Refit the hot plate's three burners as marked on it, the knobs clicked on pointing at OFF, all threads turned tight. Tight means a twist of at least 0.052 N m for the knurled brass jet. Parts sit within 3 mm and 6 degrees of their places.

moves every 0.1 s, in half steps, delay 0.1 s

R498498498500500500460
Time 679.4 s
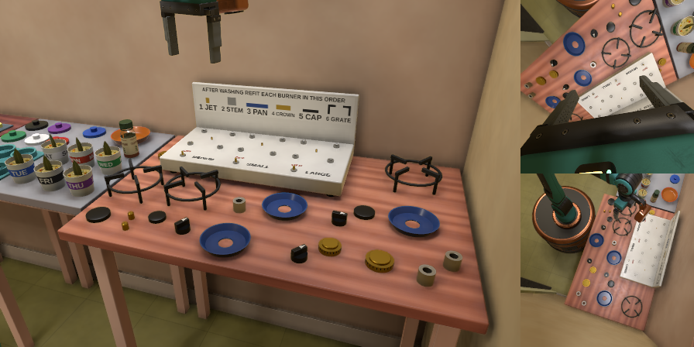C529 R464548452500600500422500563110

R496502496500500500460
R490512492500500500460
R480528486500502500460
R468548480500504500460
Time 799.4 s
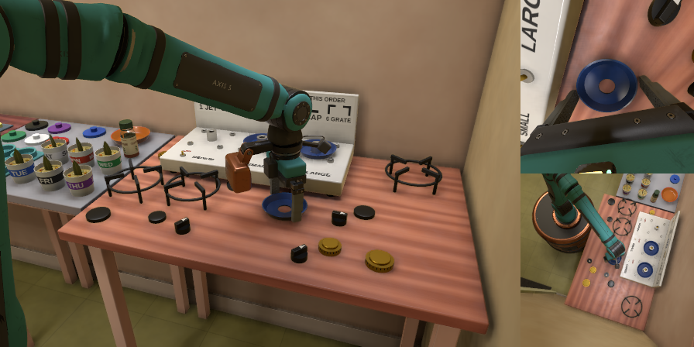C529 R509631443500600500536500407110

hold
hold
R498496500500502500497
hold
R498498500500500500497
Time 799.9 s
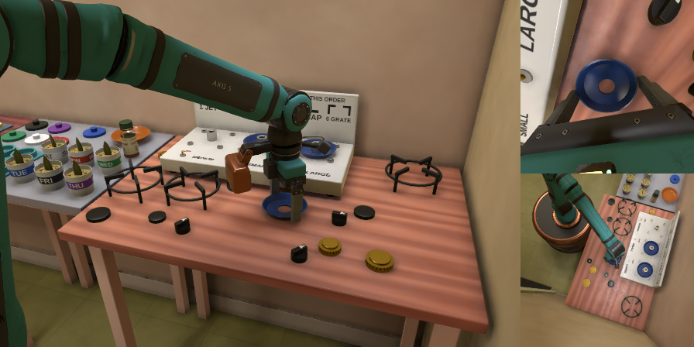C529 R509631443500600500536500407107

hold
R498498498500500500497
hold
R500496498500500500497
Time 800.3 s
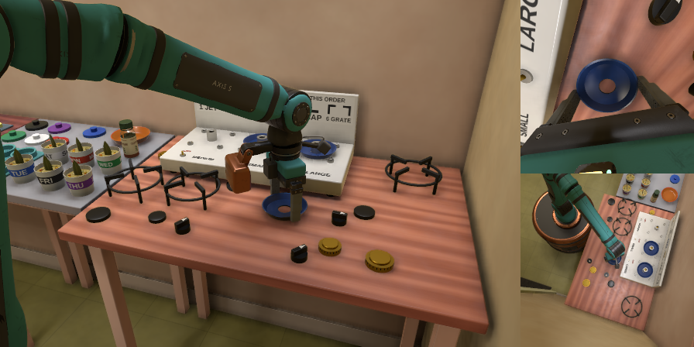C529 R509631443500600500536500407102

hold
R500496500
R498486500
R498472500
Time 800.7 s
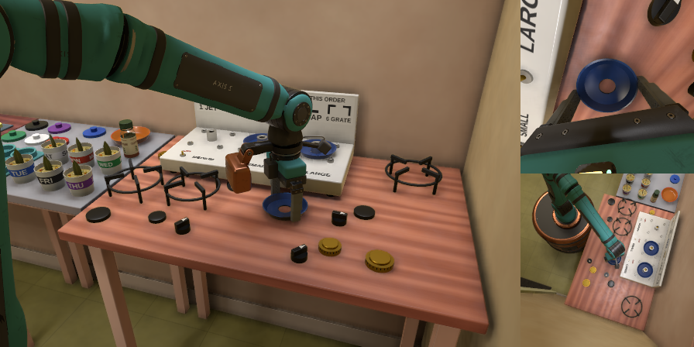C529 R509631443500600500536500407102

R496444502
R492420508
R484394522
R472378540
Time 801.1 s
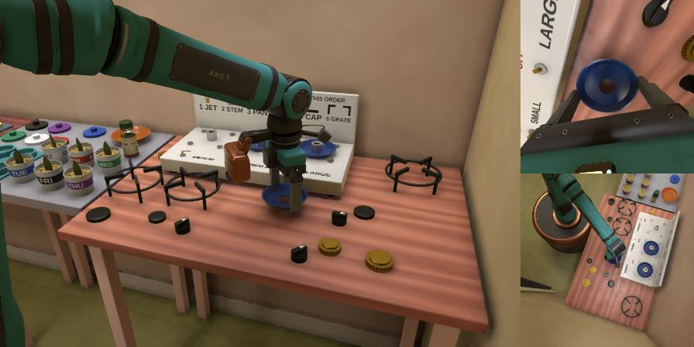C529 R508623443500600500536500407102

R454384564
R439400586
R427430604
R421454616
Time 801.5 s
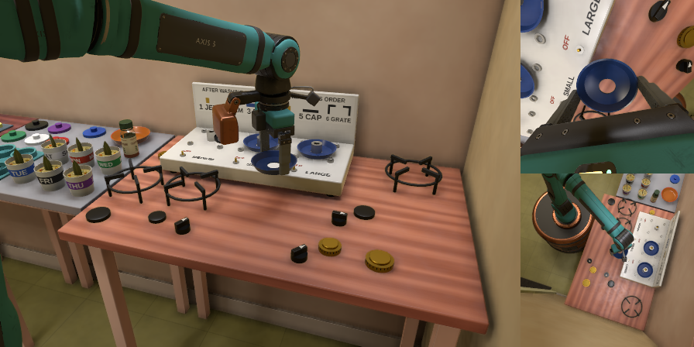C529 R502605453500600500536500407102

R415476623
R413490627
R411496627502498500500
R413500627
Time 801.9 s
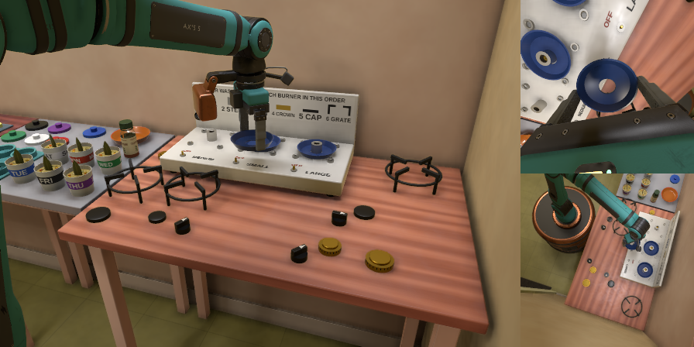C529 R489601473500600499536499407102

R413502627
R413502627
R413506627
R415508625
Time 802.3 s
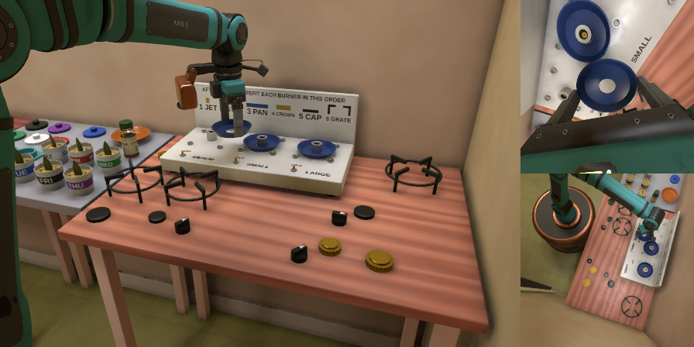C529 R475602493500600500537500407102

R421514614
R431520600
R448526574
R466532550
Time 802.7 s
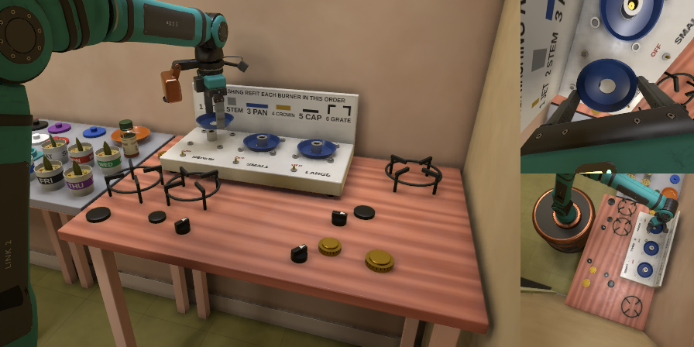C529 R463604511500600500537500407102

R482528526
R492522510
hold
hold
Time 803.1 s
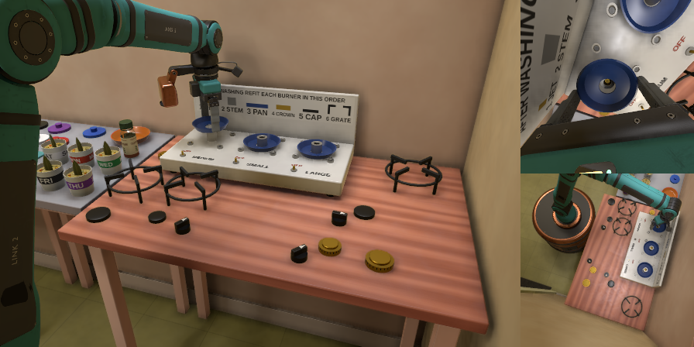C529 R460609516500600500537500407102

hold
R500498498
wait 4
R502496496
hold
hold
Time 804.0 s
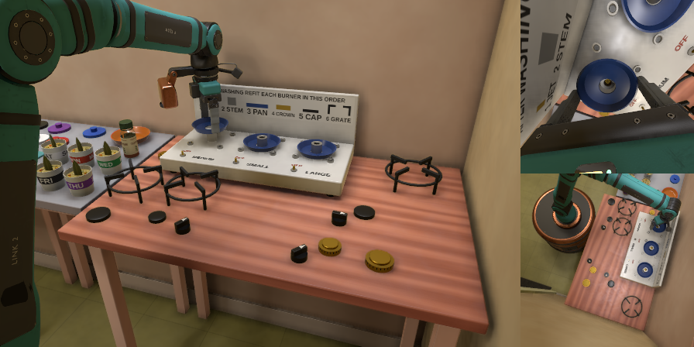C529 R460609516500600500537500407102

R502500496
R502504498
R502506498
R500506498
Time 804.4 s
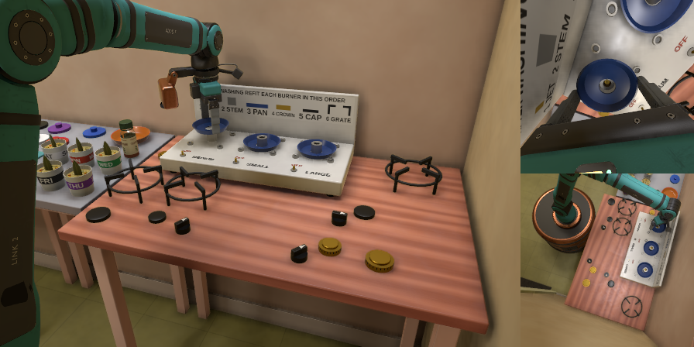C529 R460610515500600500537500407102

R500506498
R500506496
R500506498
R500508496
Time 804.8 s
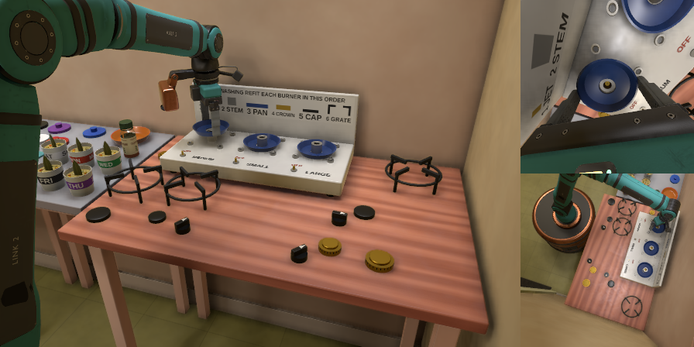C529 R460612516500600500537500407102

R500510498
R500514498
R500518498
R500520498
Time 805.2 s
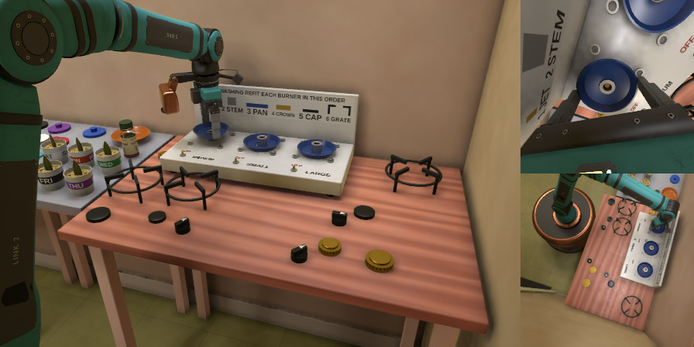C529 R460614516500600500537500407102

R500520496
R500518498
R500514498
R500510498
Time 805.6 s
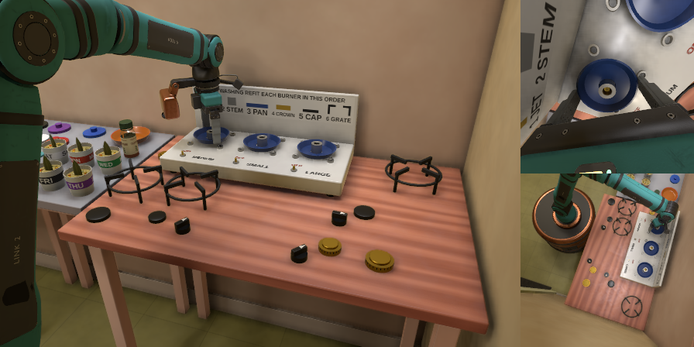C529 R460617515500600500537500407102

hold
hold
hold
R500500498500500500508
hold
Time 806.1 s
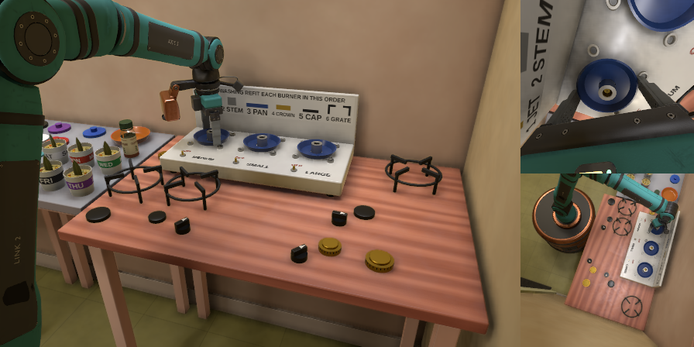C529 R460618516500600500537500407102

hold
hold
R502490496
R502478496
R508460488
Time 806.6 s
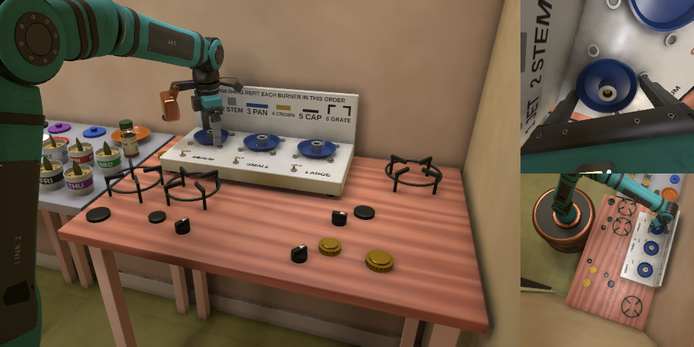C529 R460619516500600500537500407110

R520442472500502500500
R540438446500504500500
R563446416500508500500
R579466394500512500500
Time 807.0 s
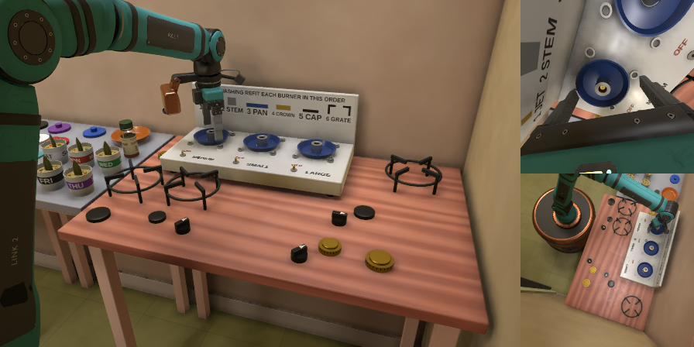C529 R462612512500600500536500407110

R589484381500514500500
R591496377500514500500
R593504375500514500500
R593508373500514500500
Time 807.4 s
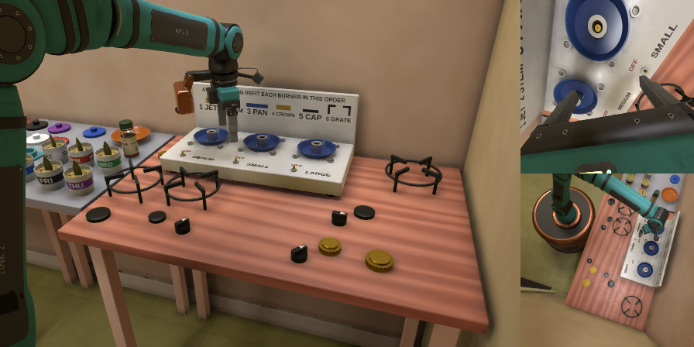C529 R475608496500600500530500405110

R593510373500514500500
R591510375498514498500
R591510375498514498500
R591510375498514498500
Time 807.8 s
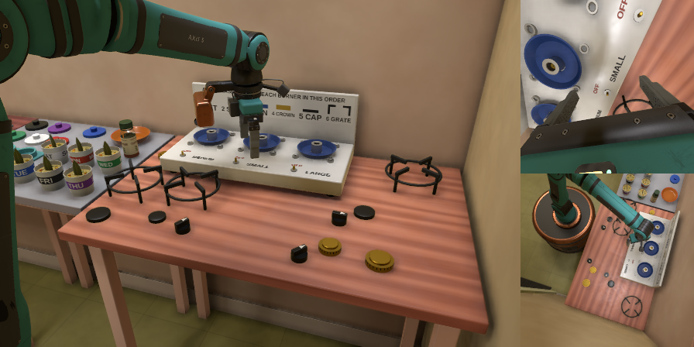C529 R490610476499600501523501403110

R593510375500514500500
R593510375500514500500
R593510375500514500500
R593510377498514498500
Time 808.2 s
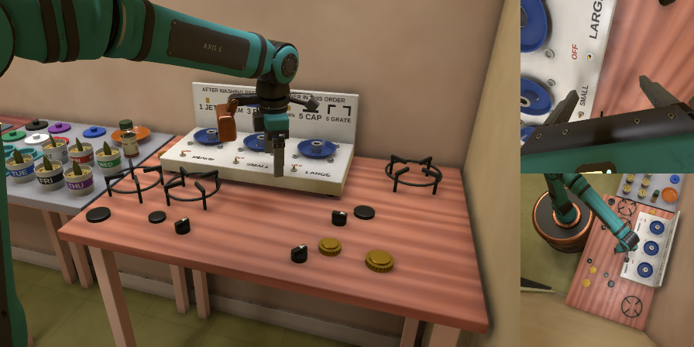C529 R505612457499600501515501401110

R591512377498514498500
R591512377498514498500
R591510375498514498500
R593510375498514498500
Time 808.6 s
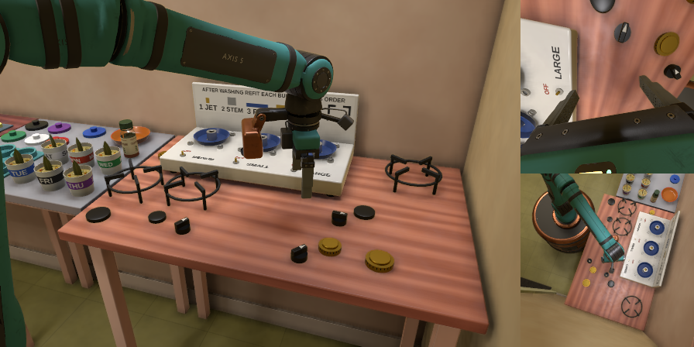C529 R519614438499600501508501400110

R593510375498514500500
R593512377500514500500
R593514377500514500500
R587518383498512498500
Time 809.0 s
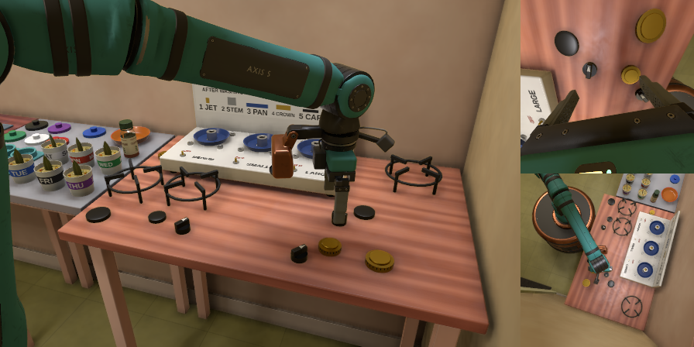C529 R534616419499600500500500400110

R581524392498510498500
R565530412498508498500
R548534436
R530534460
